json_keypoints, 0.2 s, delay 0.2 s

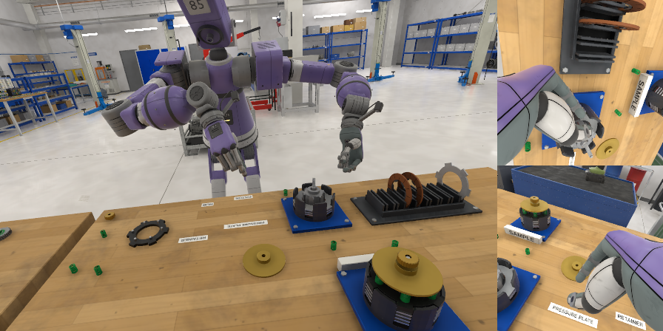R 533 46 168, 0 38 -93, 100 0 0, 9, tips 15 29 124, 15 64 126, 6 44 74, -10 40 66. L 493 340 126, 72 -67 -17, -5 -28 96, 5, tips 15 -33 124, 16 -61 125, 7 -43 74, -10 -40 66. Base. Camera 1115 47 440, -91 2 -41, 7 99 -9
{"right": {"points": [532.9, 1.2, 279.0, 518.3, 46.3, 167.8, 547.7, 46.2, 167.8], "thumb": [15.2, 29.3, 124.4], "index": [15.4, 63.6, 125.6], "middle": [6.3, 43.8, 74.3], "ring": [-10.0, 40.2, 66.0]}, "left": {"points": [406.3, 420.8, 146.1, 492.0, 336.3, 138.0, 493.1, 343.3, 114.5], "thumb": [15.5, -32.7, 124.3], "index": [15.8, -61.0, 125.4], "middle": [6.6, -43.4, 73.7], "ring": [-9.8, -40.0, 65.8]}, "base": [0.0, 0.0, 0.000]}

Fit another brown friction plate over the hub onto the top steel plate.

{"right": {"points": [532.9, 1.2, 278.6, 518.3, 46.3, 167.4, 547.5, 46.2, 167.4], "thumb": [15.3, 29.4, 124.2], "index": [15.2, 64.1, 125.7], "middle": [6.2, 43.9, 74.7], "ring": [-10.3, 40.2, 66.6]}, "left": {"points": [437.3, 452.6, 185.2, 510.3, 365.8, 144.1, 509.9, 378.7, 123.4], "thumb": [15.4, -32.5, 123.9], "index": [15.8, -60.9, 125.4], "middle": [6.6, -43.4, 73.9], "ring": [-9.8, -40.8, 65.1]}, "base": [0.0, 0.1, 0.000]}
